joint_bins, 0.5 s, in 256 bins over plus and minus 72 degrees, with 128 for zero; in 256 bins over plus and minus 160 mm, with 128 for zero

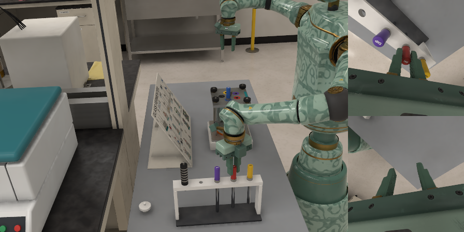R joints 106 75 -94 117 -123 117 -58, 389 -365 340, 0 0 -100, 88 -48 0, 44. L joints 90 65 -100 90 115 -90 -8, 466 420 200, 0 0 -100, -87 -49 0, 17. Torso joints 399. Base. Camera 616 1402 982, 3 -87 -50, -100 0 -6

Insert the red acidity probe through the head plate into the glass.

128 128 128 128 128 128 128 102 138 130 127 131 136 118 133 0 127 128 128 128
